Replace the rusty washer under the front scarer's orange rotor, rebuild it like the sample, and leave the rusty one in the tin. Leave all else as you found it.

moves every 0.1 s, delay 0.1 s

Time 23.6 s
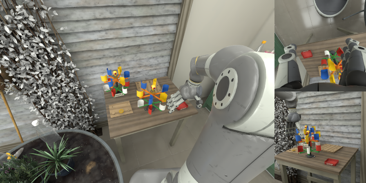C543 R571634361500600500400500496152t500408676i530590678m500590678r470590678e541527275

hold
Ri500503499r500503499
Ri500513494r500513494
Ri500520490r500520490
Ri500528483r500528483
Ri500522485r500522485
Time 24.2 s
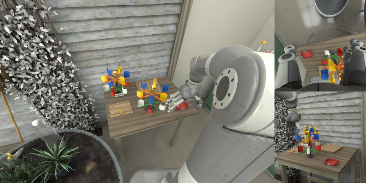C543 R571634361500600500400500496152t500408676i530606671m500590678r470606671e541527275

Ri500512491r500512491
Ri500506495r500506495
Ri500503497r500503497
hold
Ri500502498r500502498 B504500500
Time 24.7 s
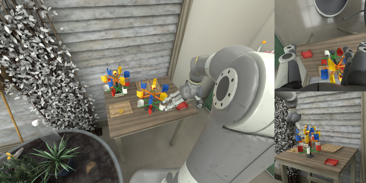C543 R571634361500600500400500496152t500407676i530623659m500590678r470623659e541527275

Ri500504496r500504496 B515500500
B530500500
Ri500504496r500504496 B543500500
Ri500504496r500504496 B552500500
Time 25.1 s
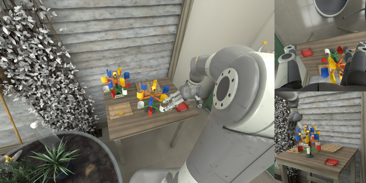C543 R571634362500600501400500496152t500407676i530622659m500590678r470622659e541527276

B556500500
Ri500503497r500503497 B555500500
B551500500
B543500500
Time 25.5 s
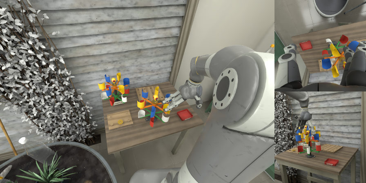C543 R571634361500600500400500496152t500407676i530622660m500590678r470622660e542527275

B531500500
B517500500
Ri500503497r500503497
hold
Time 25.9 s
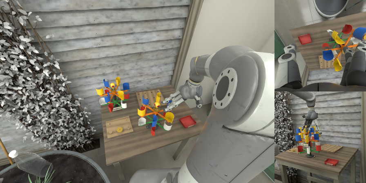C543 R571635361500600500400500496152t500407676i530621660m500590678r470621660e542527274

hold
Ri500503497r500503497
hold
hold
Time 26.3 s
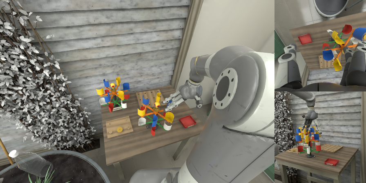C543 R571634361500600500400500496152t500407676i530620661m500590678r470620661e542527275

R496500501500502500500t500504500i500505495m500496500r500505495
R491499503500504500500t500512500m500488500
R487498504500506500500
R483497505500508500500t500510499m500490499
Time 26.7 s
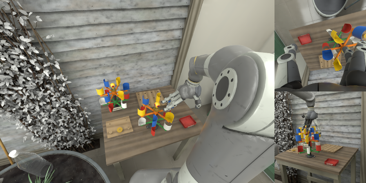C543 R570634362500600500400500499152t500410676i530619662m500587679r470619662e541527275

R478495506500512500500t500508499m500490499
R474493508500515500500t500507500m500489500
R470491509500518500500t500507500m500488500
R467489510500521500500t500507500m500488500
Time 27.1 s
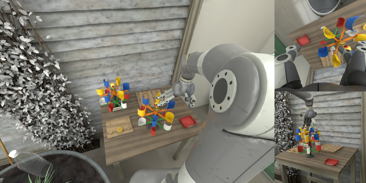C543 R561632364500600500401500514126t500423676i530619662m500572678r470619662e540527275

R467488510500522500500t500507500m500488500
R467489510500521501500t500508500m500488500
R470491509500519501500t500508499m500488500
R474493508500516500500t500509500m500488500
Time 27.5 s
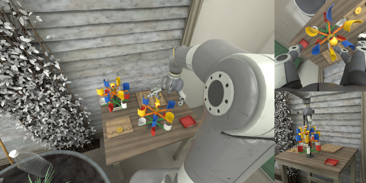C543 R545627369500600500413500549101t500432676i530619662m500556678r470619662e538527276

R478496506500512500500t500509500m500488500
R483498505500509501500t500510500m500488500
R488498504500506501500t500510500m500495500
R492499503500503500500t500510500m500495500
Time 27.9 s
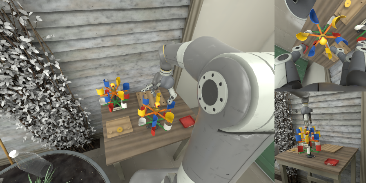C543 R535625372500600500424500565077t500441676i530619662m500542678r470619662e537527278

R495500501501501500500t500511500m500496500
R498500500t500511500
Rt500512500
Rt500503499m500493499
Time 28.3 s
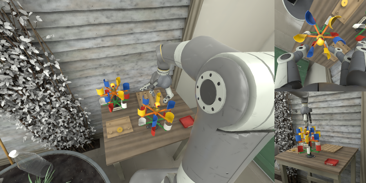C543 R532625373500600500426500568060t500453676i530619662m500536678r470619662e536527278

Rt500512497i500502498m500479494r500502498
R500501500t500502500i500505495m500498500r500505495
R500505501t500503501m500507502
R501510503500501500500i500507494m500512503r500507494
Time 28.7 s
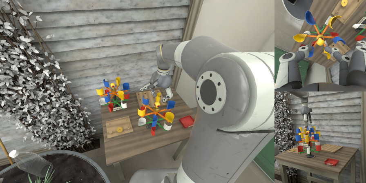C543 R532625373500600500426500568037t500463675i530618663m500523675r470618663e536527278

R501518503
R501525503i500504497r500504497
R500528502i500503497r500503497
R500526501500500500500i500501499r500501499
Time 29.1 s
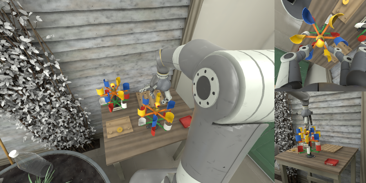C543 R533632374500600500427500568049t500462676i530624658m500535678r470624658e536528282

R500519499
R500512499
R500506500
hold
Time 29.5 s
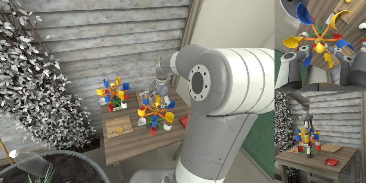C543 R533641374500600500427500568049t500462676i530625657m500535678r470625657e536529286

hold
hold
Rt500506500m500495500
hold
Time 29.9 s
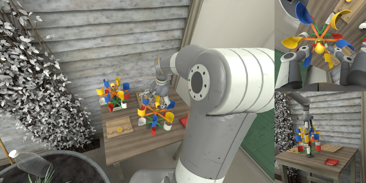C543 R533642375500600500427500568049t500462676i530625657m500535678r470625657e536529286

Rt500506500m500495500
Rt500506500m500495500
Rt500506500m500495500
Rt500501500m500495500
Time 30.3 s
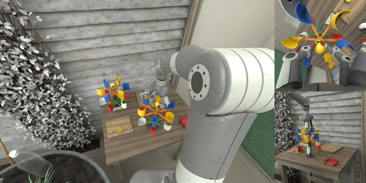C543 R533642375500600500427500568038t500468676i530625657m500529678r470625657e536529286

R500500500m500495500
Rt500513496i500497502m500483494r500497502
Rt500526490i500494505m500466485r500494505
Rt500536484i500493506m500454474r500493506
R500498500t500534485i500492506r500492506
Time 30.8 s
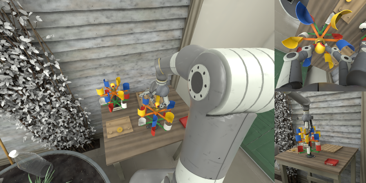C543 R533642374500600500427500568031t500471676i530621660m500525678r470621660e536529286

R500496500t500534485i500492506m500454475r500492506
R500493500i500492506r500492506
R500490500i500492505r500492505
R500490500i500492505r500492505
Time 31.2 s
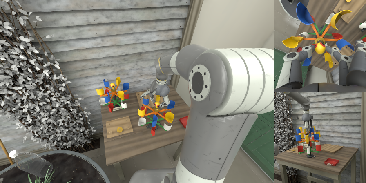C543 R533640374500600500427500568030t500472676i530611667m500525678r470611667e536529285

R500493500i500492505r500492505
R500492500i500492505r500492505
R500490500i500493504r500493504
R499489499500499500500
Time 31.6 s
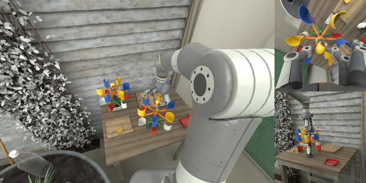C543 R533636374500600500427500568030t500472676i530602674m500525678r470602674e536528284

R497487498500496500500
R491486494500492500500
R483486487499487500500i500498501r500498501
R473490480499483500500
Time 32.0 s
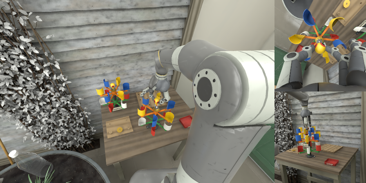C543 R531631373500600500423500563030t500472676i530599675m500525678r470599675e536528280

R462494473500480500500
R455501467500478500500
R452510464500478500500
R453521466499478500500
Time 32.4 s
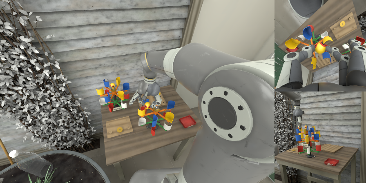C543 R512630360500600501406500533030t500472676i530597676m500525678r470597676e535526271

R457531469499479500500
R463542474500482501500
R470550478500485501500
R478556484500487501500
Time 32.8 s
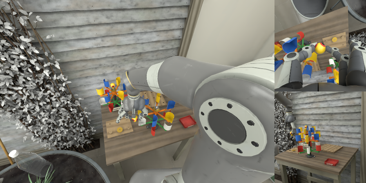C543 R494645347501600500400501504030t500472676i530597676m500525678r470597676e533526270

R485560490500489501500
R491562494500492501500
R496561497500494501500
R499556499
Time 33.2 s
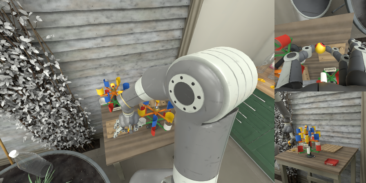C543 R488669342501600500401501489030t500472676i530597676m500525678r470597676e527529285

R501548500
R501538500501500501500
R501526501
R501515501
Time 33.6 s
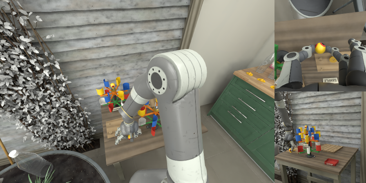C543 R488690342500600499401500486030t500472676i530597676m500525678r470597676e520537302

hold
R501501500
hold
hold
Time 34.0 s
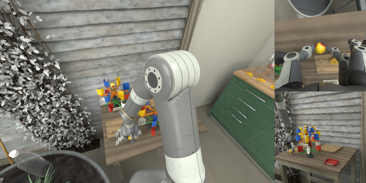C543 R488694342500600500401500486030t500472676i530597676m500525678r470597676e519539305

R500503501
R501506501
R501510500
R500512500
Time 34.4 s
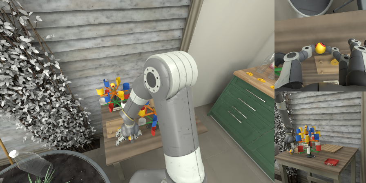C543 R488696342500600500401500486030t500472676i530597676m500525678r470597676e518539306

R500510500
R500506500
R500503500
hold
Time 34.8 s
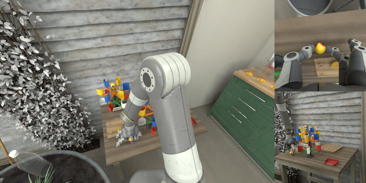C543 R488700342500600500401500486030t500472676i530597676m500525678r470597676e516542309

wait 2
Rt500517494m500474490
R500500500500499500500t500501500m500499500
Rt500499500m500501500
Rt500497500m500502500
